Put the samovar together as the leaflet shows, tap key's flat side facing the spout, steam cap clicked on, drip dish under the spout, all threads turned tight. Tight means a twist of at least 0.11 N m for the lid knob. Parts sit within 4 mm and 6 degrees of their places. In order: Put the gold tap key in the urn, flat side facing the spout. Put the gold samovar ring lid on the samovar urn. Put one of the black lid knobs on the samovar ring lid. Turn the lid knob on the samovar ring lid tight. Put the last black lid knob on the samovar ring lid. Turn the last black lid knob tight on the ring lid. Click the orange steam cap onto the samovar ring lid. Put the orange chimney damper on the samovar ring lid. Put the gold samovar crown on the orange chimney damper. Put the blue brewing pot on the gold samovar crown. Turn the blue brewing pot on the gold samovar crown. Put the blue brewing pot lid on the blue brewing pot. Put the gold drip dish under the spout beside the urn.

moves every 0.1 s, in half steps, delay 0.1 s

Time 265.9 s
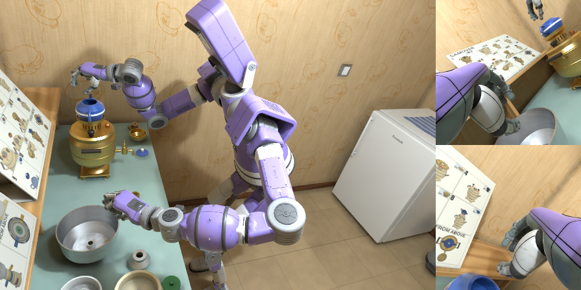C535 R396635501445583513418444512026t515526625i524567626m506567625r490540566e460671531 L455683403442577527569564468034t515477624i524429625m506429625r490460566e570643375

R500482500
R500492500
hold
hold
Rt500499500i500502500
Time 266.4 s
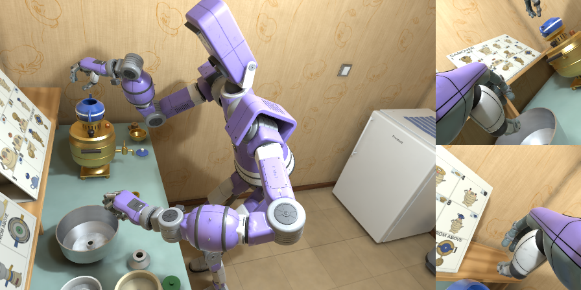C535 R396632501445583513418444512026t515526625i524568626m506567625r490540566e459668529 L455683403442577527569564468034t515477624i524429625m506429625r490460566e570643375

Rt500491501i499511502m499492494
Rt500478502i497524502m499481478
Rt500468500i494529500m499479463
Rt500471497i495525497m499488461
Ri496516496m500495473
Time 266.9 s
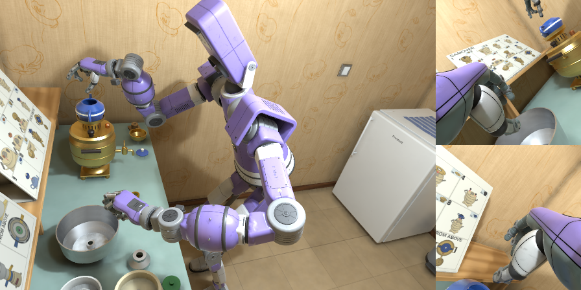C535 R396632501445583513418444512055t515500626i521594627m504546595r490540566e459668529 L455683403442577527569564468034t515477624i524429625m506429625r490460566e570643375

Ri498508498m501498490
Rt500497499i497503499m501499494
hold
hold
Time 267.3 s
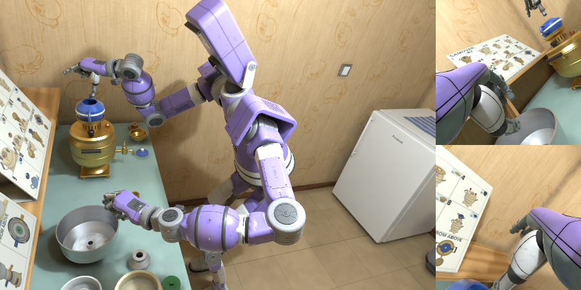C535 R396632501445583513418444512071t515488623i517605624m506544576r490540566e459668529 L455683403442577527569564468034t515477624i524429625m506429625r490460566e570643375

hold
hold
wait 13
R503510523503494498500t500508502i500492502
R509520549505486496500t500514502i500486502
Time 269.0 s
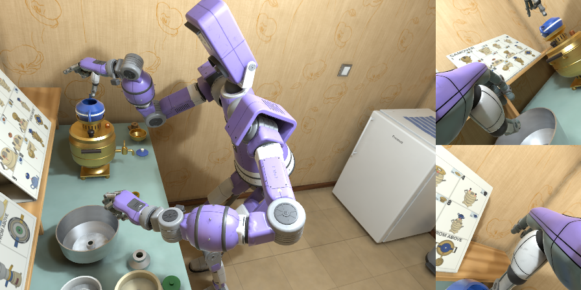C535 R396632502446583513418444511070t515489623i515604624m506544574r490540566e459669530 L455683403442577527569564468034t515477624i524429625m506429625r490460566e570643375

R515532577507480492500t500516501i500484501e517532576
R521538591508476491500t500511500i500489500
R524548591510472490500t500509499i500490499
R527558586511470488500t500511500i500488500
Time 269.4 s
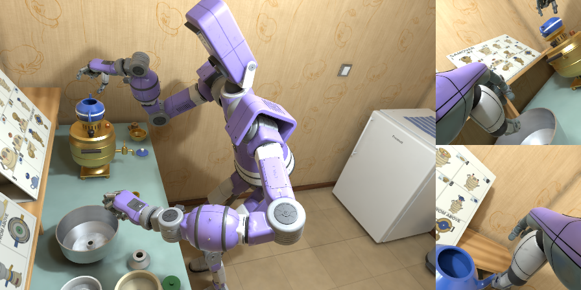C535 R400640519449585509414449493044t515506624i516586625m506544574r490540566e464677547 L455682403442577527569564468034t515477624i524429625m506429625r490460566e570643375

R533570573514468489500t500513500i500488500
R537578560517468489500t500512500i500488500
R541588544517468489500t500509500i500495500
R542592533517470489500t500507500i500495500
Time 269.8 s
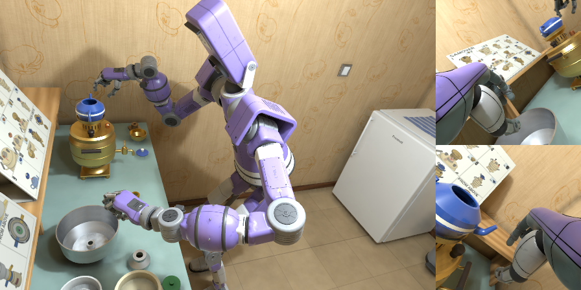C535 R408657532453588507415458468023t515520624i516572625m506544574r490540566e480686564 L455683403442577527569564468034t515477624i524429625m506429625r490460566e570643375

R540596522518470491500t500500499
R542600518519468492500t501508498i501487498m500500498r500500498
R541598513519470492500t500499500i500499500m500500501r500500501e595520539
R540598512521470494500t500509499i500492498m500500499r500500499e591512535
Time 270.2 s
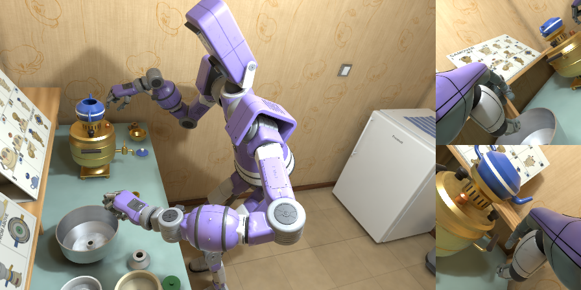C535 R417677536457590509423468445013t516526623i516564625m506544573r490540565e500692574 L455682403442577527569564468034t515477624i524429625m506429625r490460566e570643375

R540596512521472494500t500498501i499505501m500500501r500500501e584504535
R543596512523472494500t500503500i500498500e581496538
R548592513525472496500t499497501i499505501e580490536
R554588510524472498500t500498500e579484532
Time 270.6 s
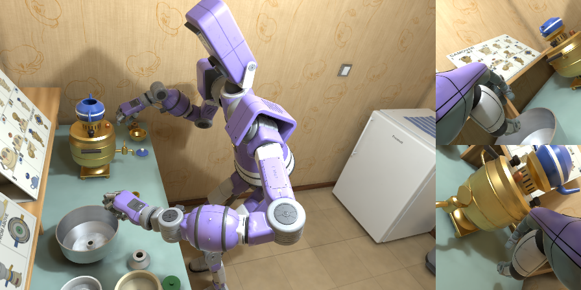C535 R425696538457589515435481426013t515527624i516566625m506544574r490540566e517691582 L455682403442577527569564468034t515477624i524429625m506429625r490460566e570643375

R565586507524474498500e585482527
R572578501523478500500t500499500
R577568495521482501500
R578558492518484501500
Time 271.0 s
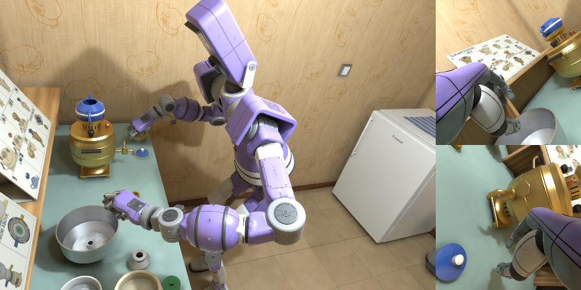C535 R440713539454586522449495414017t515524624i515569625m506544574r490540566e535688586 L455683403442577527569564468034t515477624i524429625m506429625r490460566e570643375

R559538491511488501500
R541528493507492499500
R519514498
hold
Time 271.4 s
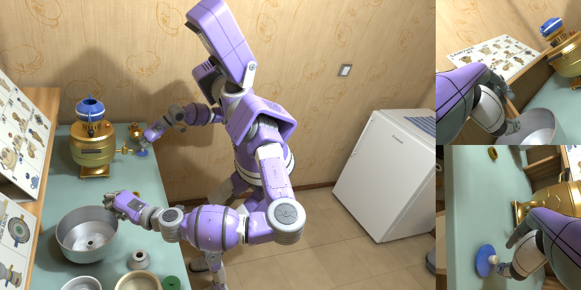C535 R449719538452584525454500411017t515524624i515569625m506544574r490540566e544685586 L455683403442577527569564468034t515477624i524429625m506429625r490460566e570643375

R500500500
hold
R498502501
R492516503501500502500
R485528507
R485532507
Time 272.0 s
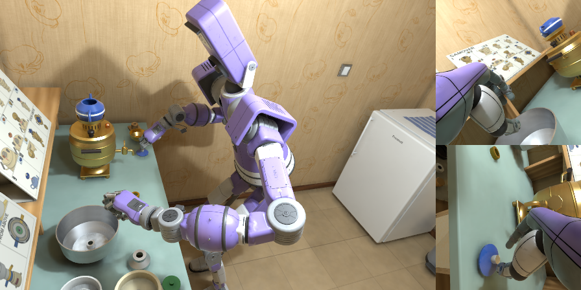C535 R448721539452584525454500411017t515524624i515569625m506544574r490540566e544685586 L455683403442577527569564468034t515477624i524429625m506429625r490460566e570643375

R488528507
R495518504
R498506501
hold
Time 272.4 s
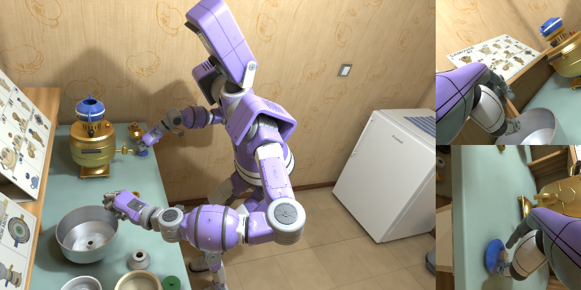C535 R446725540452584525454500411017t515524624i515569625m506544574r490540566e543685586 L455683403442577527569564468034t515477624i524429625m506429625r490460566e570643375

hold
Rt500505500i500495500
hold
Ri500495500
Rt500504500i501495500
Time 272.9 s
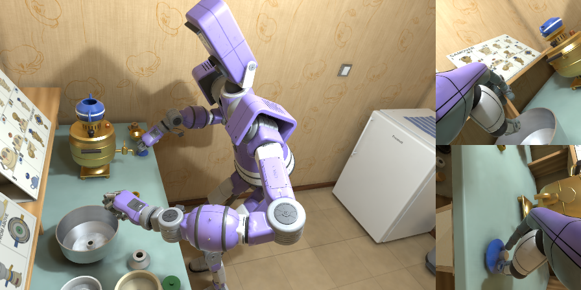C535 R446725540452584525454500411010t515529624i515564625m506544574r490540566e543685586 L455683403442577527569564468034t515477624i524429625m506429625r490460566e570643375

Ri501495500
Rt500504500i501495500
Rt500504500i500495500
Rt499500500i500499500
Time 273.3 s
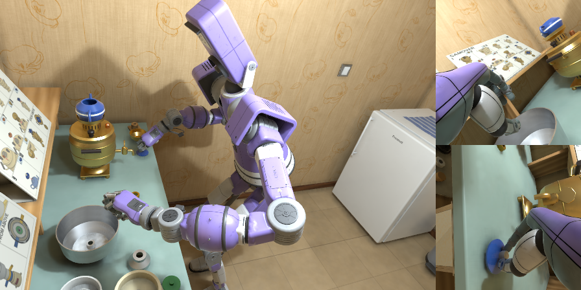C535 R446725540452584525454500411005t515532625i516560626m506544574r490540566e543685586 L455683403442577527569564468034t515477624i524429625m506429625r490460566e570643375

Rt500504499i500495498m500500499r500500499
Rt501509497i502491496m500500497r500500497
Rt502512496i502489496
Rm500500497r500500497
Rt501511497m500500497r500500497
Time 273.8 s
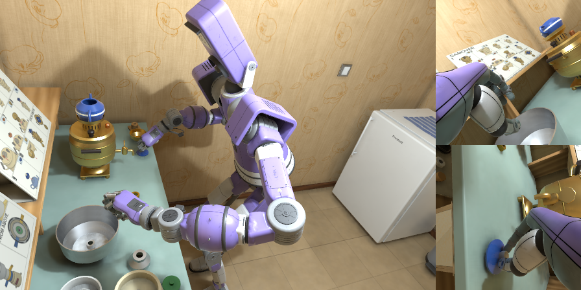C535 R446725540452584525454500411003t515533624i516558625m506544571r490540563e543685586 L455683403442577527569564468034t515477624i524429625m506429625r490460566e570643375

Rm500500497
Rm500500497r500500497
hold
Rm500500497r500501497
R500488500
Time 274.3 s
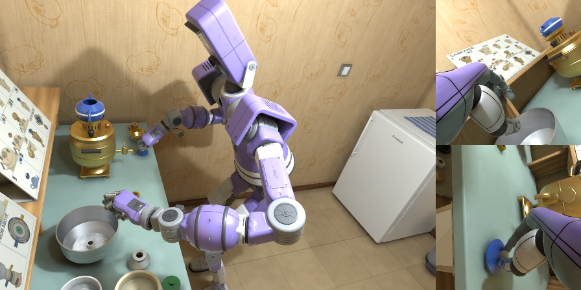C535 R446725540452584525454500411003t515533624i516559625m507544567r490540559e543685586 L455683403442577527569564468034t515477624i524429625m506429625r490460566e570643375

R500464500e492500503
R489440499500498500500m500500497r500501498e473500511
R472424497499496498500e442500521
R452416495500494500500e412496527
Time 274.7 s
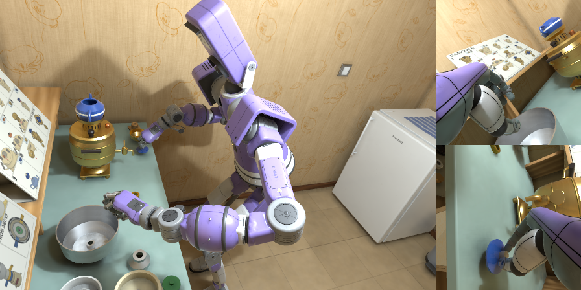C535 R445717540452584525455500411003t515533624i516559625m507544564r490542556e537685588 L455683403442577527569564468034t515477624i524429625m506429625r490460566e570643375

R435414493502490499500e389492527
R430414492500490500500
R431408491500490500500
R440404489500490500500
